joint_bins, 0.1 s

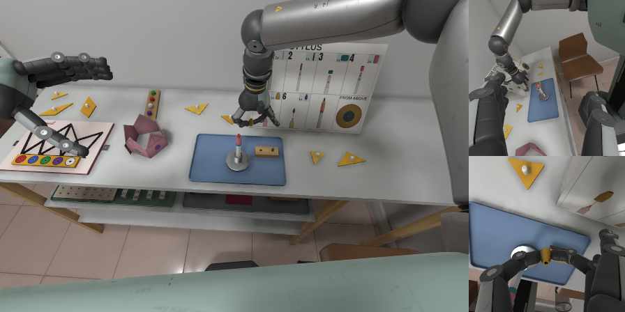R joints 111 13 -125 83 -62 23 -124, 593 -94 95, 0 1 -100, 24 -97 -1, 12, tips 0 -17 128, 23 87 141, 0 12 130, -23 86 142. L joints 26 81 -2 119 -59 58 127, 405 223 362, -4 -93 -36, -90 19 -40, 126, tips 0 76 145, 23 -74 147, 0 -74 147, -23 -74 147. Torso joints 669. Camera 126 -3 604, 56 -4 -83, -7 -100 0

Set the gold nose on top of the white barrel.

137 129 128 135 128 133 110 0 128 128 128 128 127 128 128 128 128 128 128 128 128 128 128 128 128 128 128 255 128 128 128 128 128 128 128 128 128 128 128 128 128
